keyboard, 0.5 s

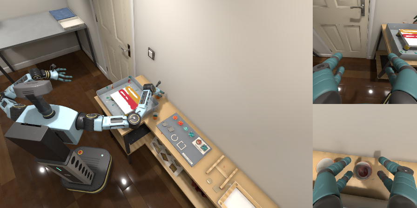R 110 1090 966, 45 75 49, 73 0 -68, 59, tips 19 -38 131, 19 38 131, -19 38 131, -19 -37 131. L -678 977 1006, 64 52 57, 67 0 -74, 100, tips 19 58 131, 19 -58 131, -19 -58 131, -19 58 131. Base. Camera 1174, 6 79 60, 100 -8 0

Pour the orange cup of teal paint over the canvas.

R> a15 r5 s100 i6 q23 l2
